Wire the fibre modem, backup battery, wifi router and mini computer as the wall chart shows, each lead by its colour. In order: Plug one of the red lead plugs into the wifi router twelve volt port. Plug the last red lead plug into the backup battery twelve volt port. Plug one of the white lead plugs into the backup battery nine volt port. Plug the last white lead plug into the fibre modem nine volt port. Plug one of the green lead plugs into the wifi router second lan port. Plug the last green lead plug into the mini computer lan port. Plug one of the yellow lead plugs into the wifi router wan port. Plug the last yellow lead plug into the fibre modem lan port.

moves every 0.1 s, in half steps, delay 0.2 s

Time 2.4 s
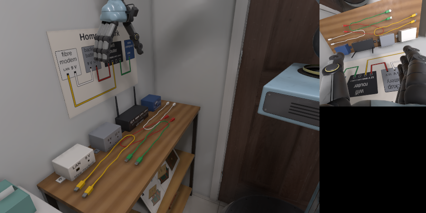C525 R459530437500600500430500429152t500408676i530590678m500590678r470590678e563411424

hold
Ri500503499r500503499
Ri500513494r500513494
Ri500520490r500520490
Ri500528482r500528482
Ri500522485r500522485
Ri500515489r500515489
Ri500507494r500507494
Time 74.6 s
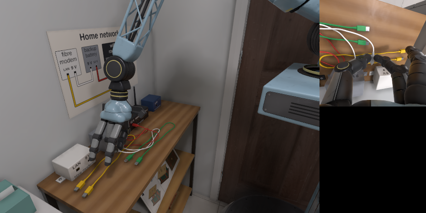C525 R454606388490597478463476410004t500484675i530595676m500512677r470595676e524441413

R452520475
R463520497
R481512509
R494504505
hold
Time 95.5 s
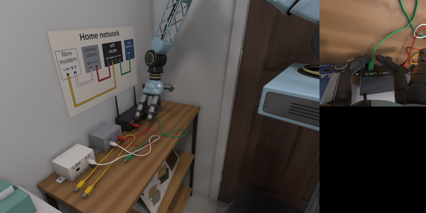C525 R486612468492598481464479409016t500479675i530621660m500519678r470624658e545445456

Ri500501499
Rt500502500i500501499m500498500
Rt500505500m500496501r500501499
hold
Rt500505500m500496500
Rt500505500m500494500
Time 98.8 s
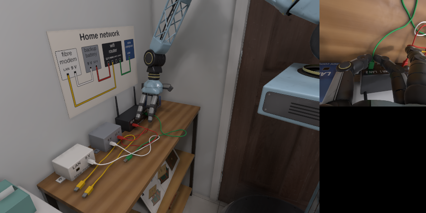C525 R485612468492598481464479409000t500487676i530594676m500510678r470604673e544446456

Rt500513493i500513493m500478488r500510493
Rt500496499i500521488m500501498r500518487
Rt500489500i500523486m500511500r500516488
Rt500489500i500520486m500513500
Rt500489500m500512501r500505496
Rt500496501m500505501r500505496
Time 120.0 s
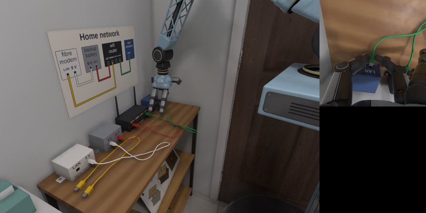C525 R500610493499600501467501406008t500482676i530621660m500514677r470622660e545442453

hold
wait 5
R494502505
R488504510
R485504510
R485500507
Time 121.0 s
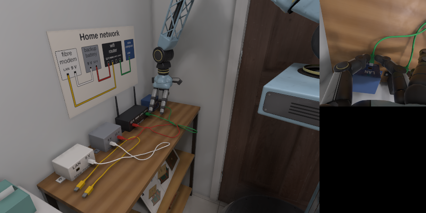C525 R500611493499600501467501406008t500482676i530621660m500514677r470622660e545442453

R488498505
R491500505
R493500504i500505496r500505496
R493500504
hold
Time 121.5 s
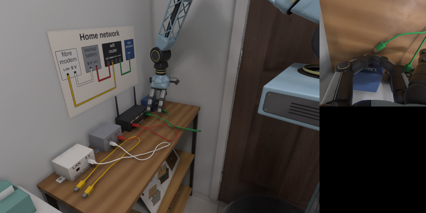C525 R497611495499600501467501406000t500488673i530621660m500506674r470622660e544444454

R498500501
hold
hold
hold
hold
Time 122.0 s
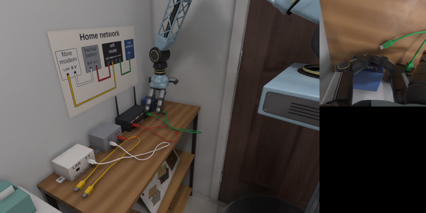C525 R496611496499600501467501406000t500488673i530626655m500506674r470626655e543445454

hold
hold
hold
hold
R501496486496500501500t500493503i500498501m500511504r500498501
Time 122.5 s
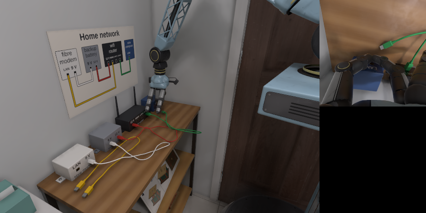C525 R496611496499600501467501406000t500488673i530626655m500506674r470626655e543445454

R504494470494500502500t500492502m500512504
R506490458490502504500r500499501
R505490451487502503500
R505492448485502505500
R502496448485502505500t500500501
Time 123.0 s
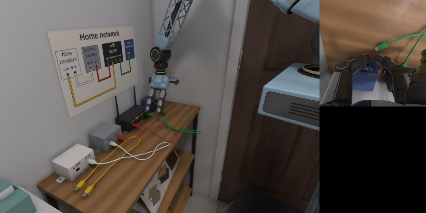C525 R496610491498600498466497406010t500482675i530624657m500516678r470625657e545443454

R498502446483504504500t500501500m500499500
R495508449483504504500
R496518459485502505500t500501500e507516523
R498526470490500504500e499520520
R498528483e496522517
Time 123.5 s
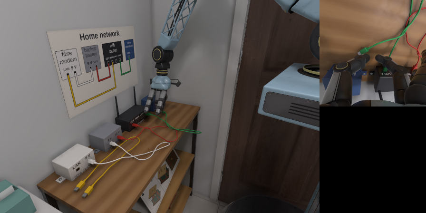C525 R496610477494599485464484408013t500481676i530624657m500517678r470625657e551442459

R500524494
R513514502500502500500
R526504506500504500500
R545500512500506500500
R554498514501506502500
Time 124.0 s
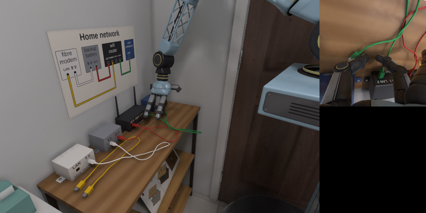C525 R496615473492598481464479409012t500481676i530624657m500516678r470625657e550446462

R559500513500506500500
R557500511502506499500
R557500511502506499500
R557500511502506499500
R556500513500506500500
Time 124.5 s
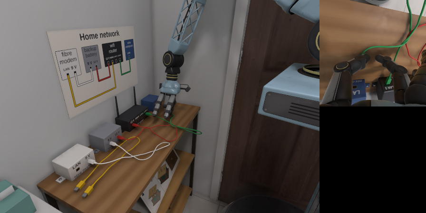C525 R509615476491598482459480411011t500482676i530624657m500516678r470625657e558443466

R553502512500504500500
R542500512500504500500
R529496506
R514486504502504499500
R504476502502508499500
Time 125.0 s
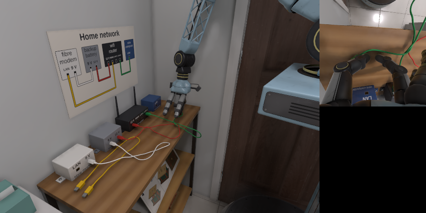C525 R522616479490598483455480413011t500482676i530624657m500516678r470625657e566440470

R500470506506528495500
R502472511509550492500
R503478516512564490500e446470425
R506484516512566487500e435480422
R503488519511566485500e427488418
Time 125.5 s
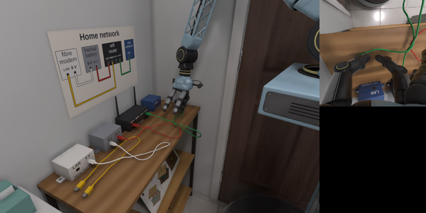C525 R524610480490599488439485422011t500482676i530624657m500516678r470625657e565434464

R503490519508564485500
R502492517507554486500
R502494511505540488500
R501498504503522492500
hold
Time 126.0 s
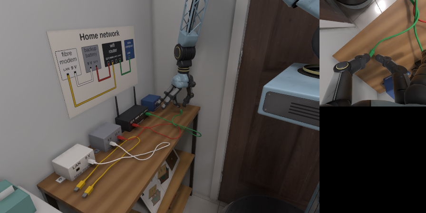C525 R525607485498600499406498465011t500482676i530624657m500516678r470625657e550432446

R501500502
hold
hold
hold
R500512497500506500500t500496500m500504500
